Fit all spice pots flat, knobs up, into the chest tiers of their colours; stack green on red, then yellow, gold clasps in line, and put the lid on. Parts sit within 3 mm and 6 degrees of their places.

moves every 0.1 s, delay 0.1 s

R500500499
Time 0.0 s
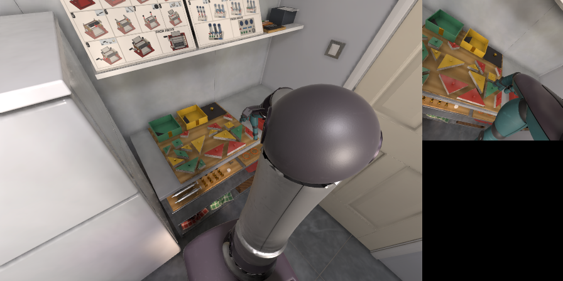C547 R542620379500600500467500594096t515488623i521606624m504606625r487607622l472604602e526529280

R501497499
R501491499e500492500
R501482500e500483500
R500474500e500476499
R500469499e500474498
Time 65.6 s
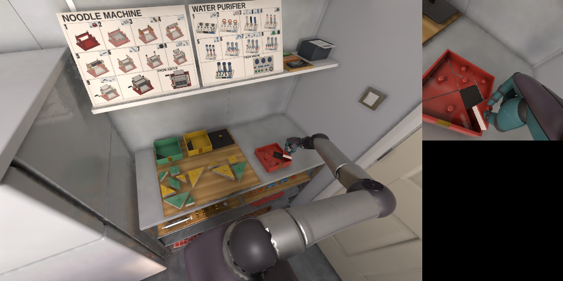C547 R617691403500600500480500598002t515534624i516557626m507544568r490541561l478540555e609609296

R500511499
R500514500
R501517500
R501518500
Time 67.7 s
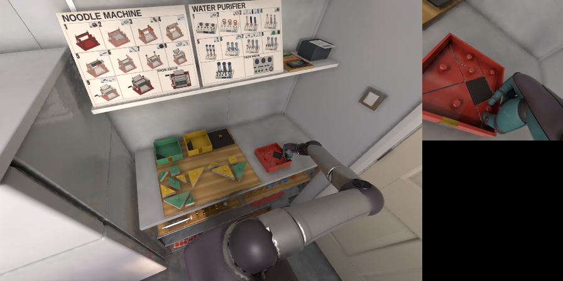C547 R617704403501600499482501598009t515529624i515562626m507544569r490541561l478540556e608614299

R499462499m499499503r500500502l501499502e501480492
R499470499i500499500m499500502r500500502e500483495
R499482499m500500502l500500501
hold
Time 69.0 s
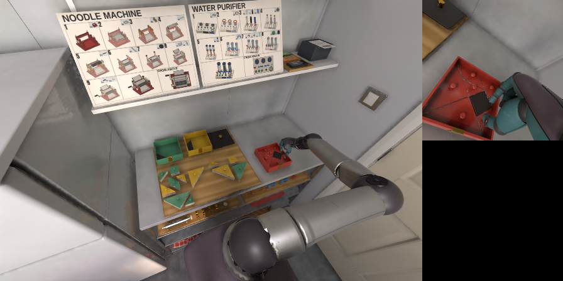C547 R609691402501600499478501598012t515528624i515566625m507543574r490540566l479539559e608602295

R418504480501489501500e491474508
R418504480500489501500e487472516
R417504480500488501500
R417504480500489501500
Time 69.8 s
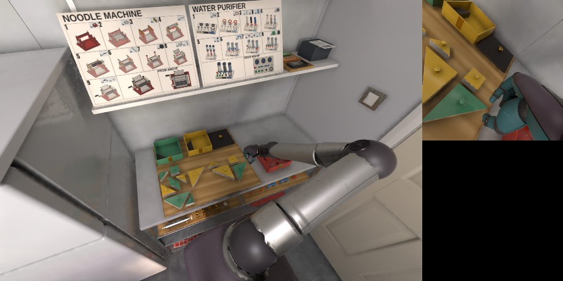C547 R555694390501600500455500589012t515528624i515566625m507543574r490540566l479539559e594579311

R429508482500490501500
R442512485500492501500
R462514490500495500500
R479513494500497500500
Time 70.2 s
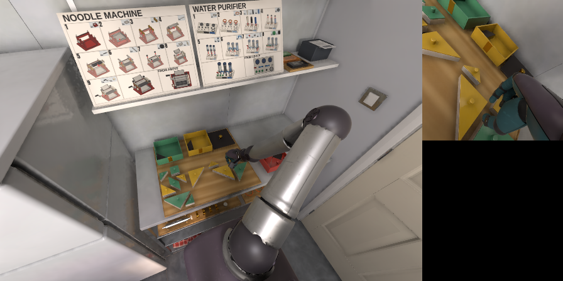C547 R529696385500600500444500583012t515528624i515566625m507543574r490540566l479539559e571568328

R491509496
hold
R500501499
hold
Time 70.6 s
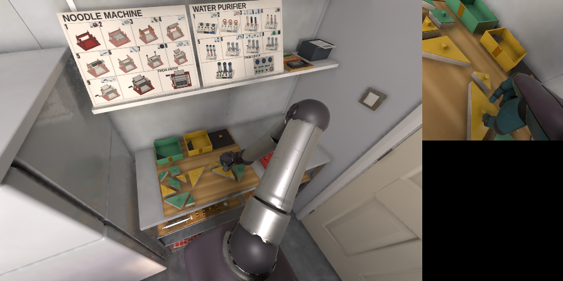C547 R522701383500600500441500581012t515528624i515566625m507543574r490540566l479539559e564569334

hold
hold
R500509499t500505500i500496500
R500517499
R499518499t500505500i500496500
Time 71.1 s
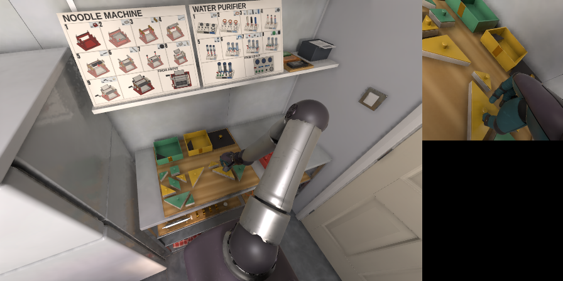C547 R522702383500600500441500581009t515530624i515564625m507543574r490540566l479539559e564570334

R499511499t500505500i501496500
R500504499t500502500i501496500
Rt500499500i501496500
Ri500496500
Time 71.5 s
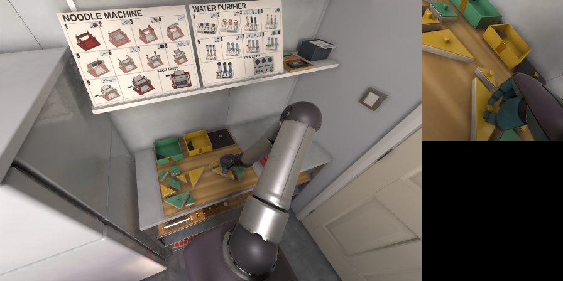C547 R522706383500600500441500581003t515534625i516559625m507543574r490540566l479539559e563573337

Ri500496500
Rt500504499i500498499
Rt500506499i500497499m500500498r500501498l500500498
Rt500507499i500497499m500500497r500500497
Rl501500497
Ri501496499m500500497r500500497l501501498
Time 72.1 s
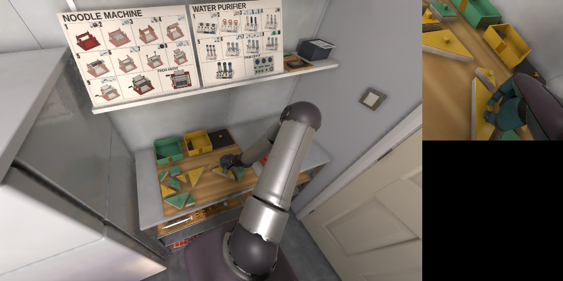C547 R522706383500600500441500581002t515534625i516557625m507543573r490540564l478539558e563573337

R500499499m500500497
R500494499r500501498l500501499
R500488499
R499476500
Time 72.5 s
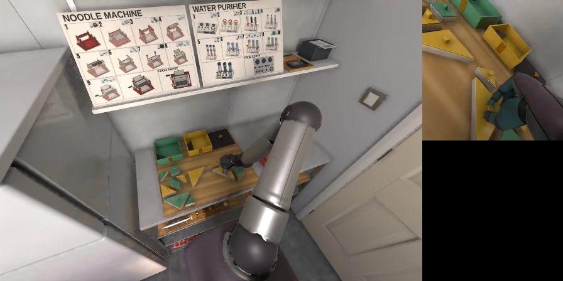C547 R522706383500600500441500581001t515534625i516558626m507543569r490540562l479540556e563573337

R497466502501499500500
R490462510500494500500
R480464519500489500500
R468471535500483499500
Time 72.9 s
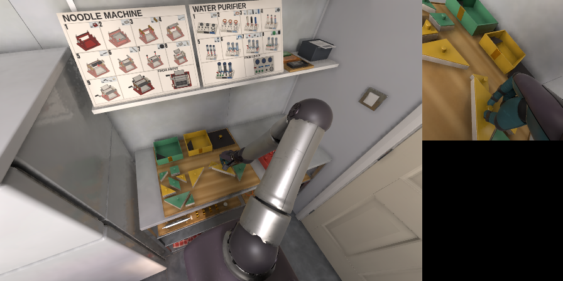C547 R520697384500600500439500580001t515534625i516558626m507543569r490541561l479540555e566567331

R459477547501478500500
R452484555501474500500
R449490557500472501500
R446493557500471501500
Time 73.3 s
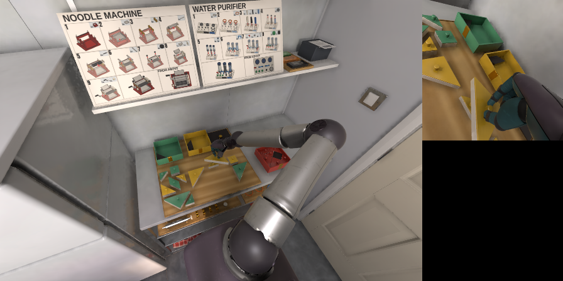C547 R508689398501600500423501563001t515534625i516558626m507543569r490541561l479540555e582587331

R445496555500471501500
R449498551500473501500
R456501544500476500500
R468503531501483500500
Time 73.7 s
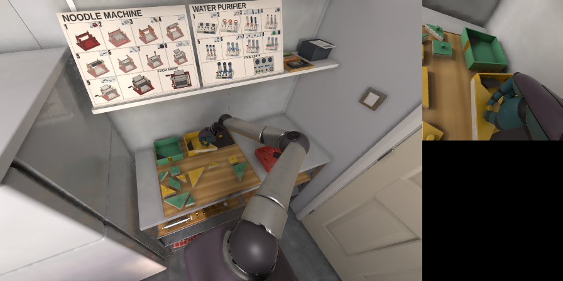C547 R491687417500600500406500535001t515534625i516558626m507543569r490541561l479540555e571610345

R480504519501489500500t501504499m500501499
hold
R497501503
hold
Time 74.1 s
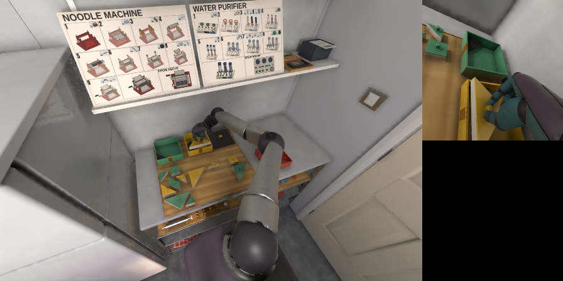C548 R482689426500600500402500519002t515534625i516558626m507544568r490541561l479540555e558617352

hold
hold
hold
hold
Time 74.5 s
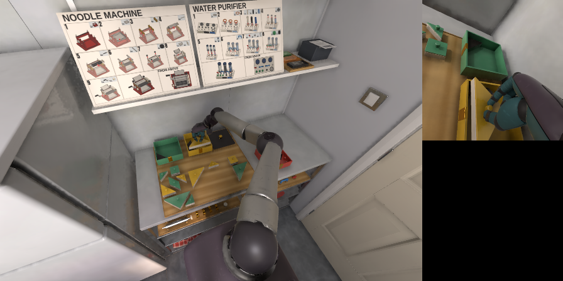C548 R482689426500600500402500519002t515534625i516558626m507544568r490541561l479540555e557618352

hold
R501498499
hold
hold
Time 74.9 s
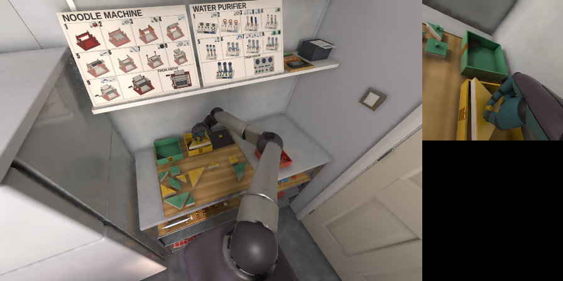C548 R482689426500600500402500519002t515534625i516558626m507544568r490541561l479540555e557618352

hold
R501501498501502500500e503504499
R501503498501503500500
R501507498501503500500
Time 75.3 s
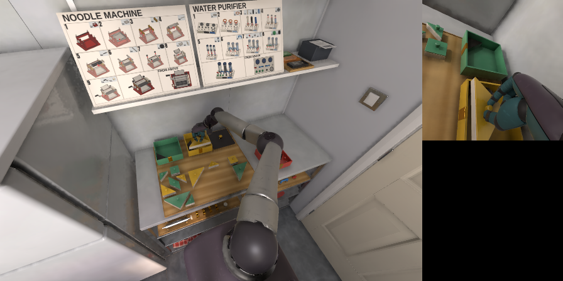C548 R482689426500600500402500519002t515534625i516558626m507544568r490541561l479540555e558618352

R500510499
R500514498
R501517497
R502518497
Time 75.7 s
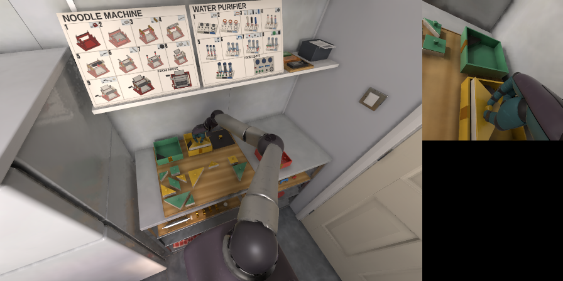C547 R483692426500600501402500522002t515534625i516558626m507544568r490541561l479540555e558620352

R502518498
R500517499
R499516498
R499513498
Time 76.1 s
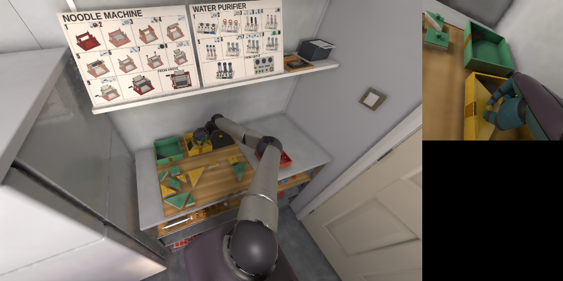C548 R483699426500600501402500522002t515534625i516558626m507544568r490541561l479540555e558623352

R499509499
hold
hold
hold
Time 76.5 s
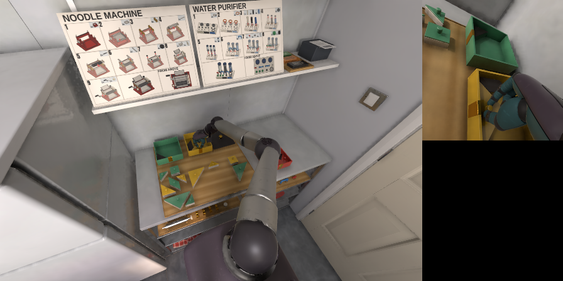C548 R483703426500600501402500522002t515534625i516558626m507544568r490541561l479540555e557626352

Rt502505499
hold
hold
R500500499t500502499i500498499
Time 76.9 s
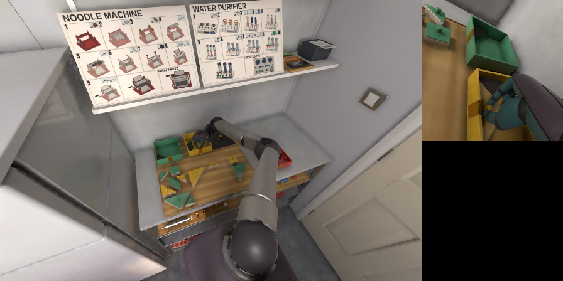C548 R483703426500600501402500522002t516534625i516558626m507544568r490541561l479540555e557626352

Rt499500500i500499500
Rt500498500i500502500
Rt500496500i500504500
R500494499t500493500i499508500m500500502r500500501l500500501
R500486498t500495500i499507500m500499503r500500502l500500502
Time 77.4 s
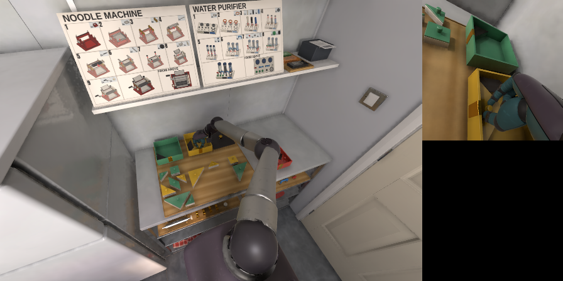C547 R483704426500600501402500522004t515533625i516559626m507544568r490541561l479540555e557626352

R499474496499501500500m500499504
R496466491498501501500m500499503r500500502l500500502e508481498
R489468478495502501500m499500502r500500502e509481498
R479476462491503502500m499500502r500500502
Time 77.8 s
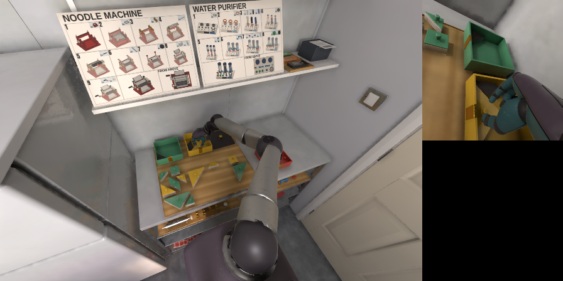C548 R482697425500600500403500522012t515527625i515566626m507543572r490541563l478540557e558621352

R468488445486504503500r500500502l500499501
R462498433483505504500
R458504426481506505500i500499500e504498499
R457506423481506506500l501500501e503501500
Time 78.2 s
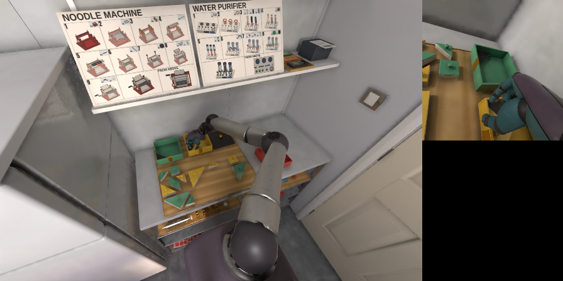C547 R473691409497599487404500526013t515527625i515566626m506543574r490541566l478539559e561615351

R456507422481506506500e499504501
R456507421481506507500
R456507421481506507500
R458508423481506507500r500499500
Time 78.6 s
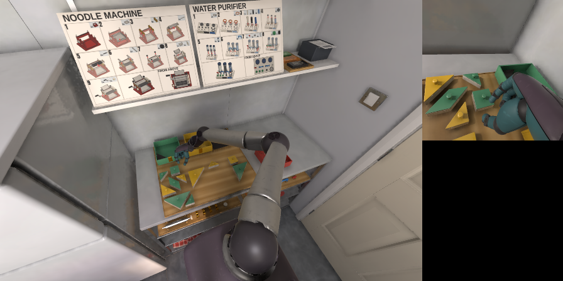C547 R457694383488594467406500533012t515527625i516566626m506543574r490541566l479539560e561616351

R462511431483505506500
R469515443486504506500
R479517461491503504500
R488515477495502503500
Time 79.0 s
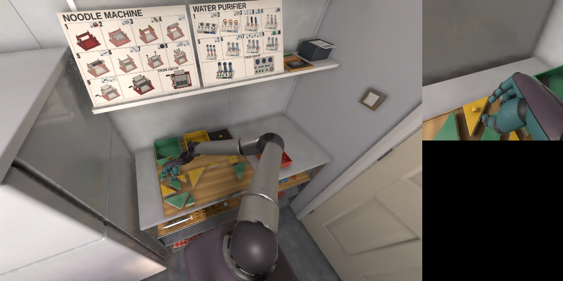C547 R445696361480585451408500539012t515527625i516566626m506543574r490540566l479539560e558619352

R495510489
hold
hold
hold
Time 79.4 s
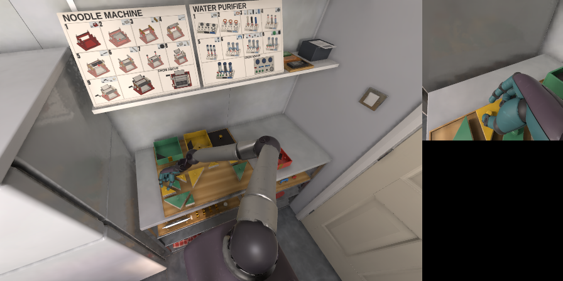C547 R440701353476581447409500541012t515527625i516566626m506543574r490540566l479539560e556623353

hold
R501509500500499500500t500507500i500494500
R501517500e499520498
R501517500t500507500i500493500e499519498
R501511500t500506499i501493499
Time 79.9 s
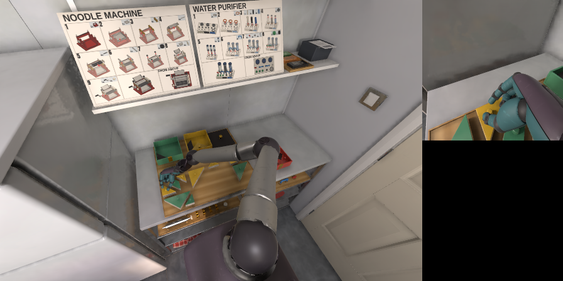C547 R440703353476581446408500540006t515532625i516562626m506543574r490540566l479539560e556626353

R501504499500500500500t500501500i501494500
R501502499t500503499i501497499
Rt500505498i501495498m500500498r500501498l500500498
Rt500506498m500500497r500500497
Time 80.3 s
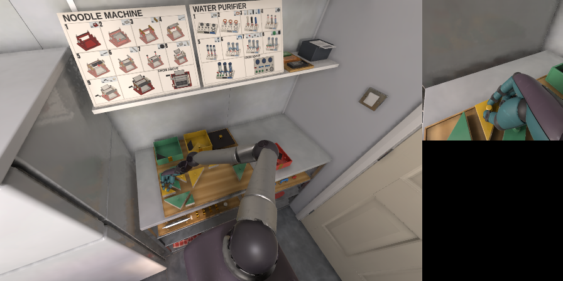C547 R440706353476581446408500540001t516534625i516558626m506543574r490540566l479539560e556629352

Rl500500497
Rm500500497r500500497
Rl500501498
hold
hold
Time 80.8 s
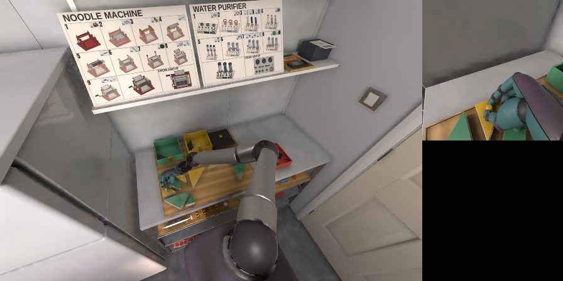C547 R440706353476581446408500540001t516535624i517558626m506543570r490540562l479540556e556629352

R500499499m500500499r500501499l500500499
R500494499
R500487499
R501474501500501500500
R502464505500503500500
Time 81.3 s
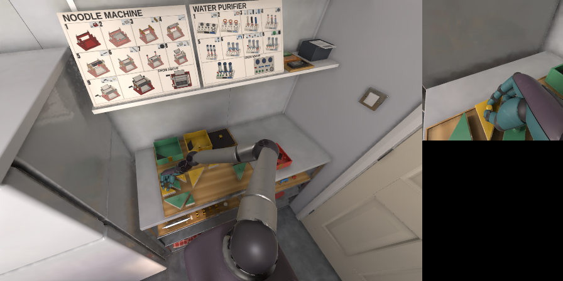C547 R440705353477581446408500540001t515535624i516558626m506544569r490541561l478540555e556627352

R506459518500509500500
R511462533500517500500
R517472553500527500500
R521482567500535500500
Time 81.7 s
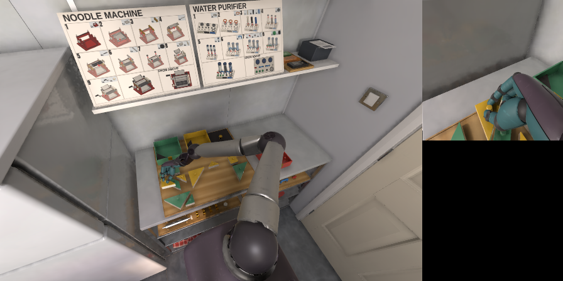C547 R442693359472581448412500548001t515535624i516558626m506544569r490541561l478540555e559616352

R523490576500539500500
R524495579500541500500
R523497580500542500500
R523498580501543500500t502505499
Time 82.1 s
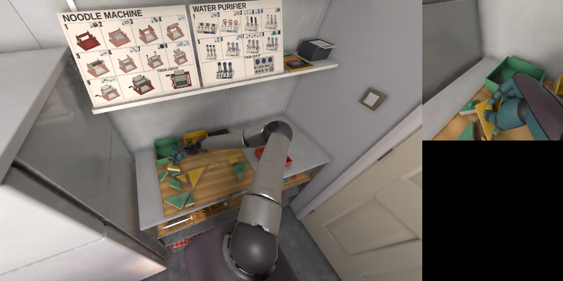C547 R449689386451581466444501583001t515535624i516558626m506544569r490541561l478540555e559602350

R523497581501543500500
R523497581501543499500
R523497582501543499500
R522496581502542499500
